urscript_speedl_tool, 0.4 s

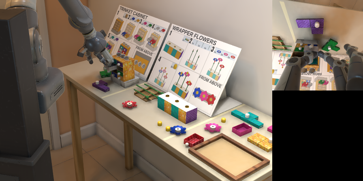R -152 774 1842, 34 89 31, -65 -2 76, 0, tips 0 -13 175, 30 93 176, 0 10 178, -30 94 176. Base. Camera 1680, -1 45 89, 100 2 0

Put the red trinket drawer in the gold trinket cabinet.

speedl(in_tool([0.003, -0.002, -0.013, 0.00, 0.00, 0.00]), a=5)
rq_move(233)
set_thumb([0.000, -0.012, 0.000])
set_index([0.000, 0.049, -0.026])
set_middle([0.000, 0.016, 0.000])
set_ring([0.000, 0.052, -0.030])
set_base([0.000, 0.000, 0.000])
